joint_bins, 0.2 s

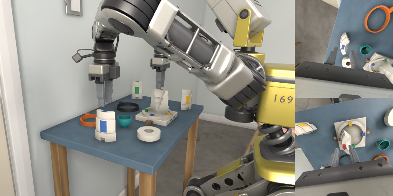R joints 107 37 -88 114 -72 95 76, 364 -108 140, 0 1 -100, -4 100 1, 30. L joints 132 42 -126 102 -61 80 -124, 434 205 137, 0 -1 -100, 13 -99 1, 38. Torso joints 226. Base. Camera 45 754 333, 39 -88 -27, -91 -41 4

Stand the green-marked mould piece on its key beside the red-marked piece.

131 136 125 117 127 132 145 70 128 128 128 128 128 128 128 89 128 128 128 128
